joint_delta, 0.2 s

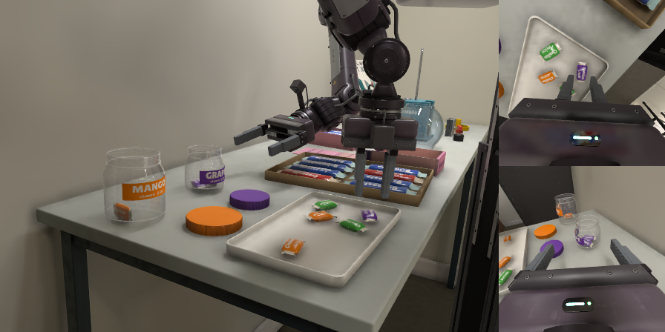R joints 37 56 -122 101 58 2 -129, 378 -131 85, 75 61 -25, 63 -78 0, 110. L joints 70 17 -126 123 -64 -38 100, 179 71 57, 0 0 -100, -100 7 0, 31. Torso joints 846. Base. Camera 364 770 265, 3 -97 -24, -100 -4 3

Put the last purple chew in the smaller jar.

R500500500501500500500500 L496500496491509498487500 B500500500
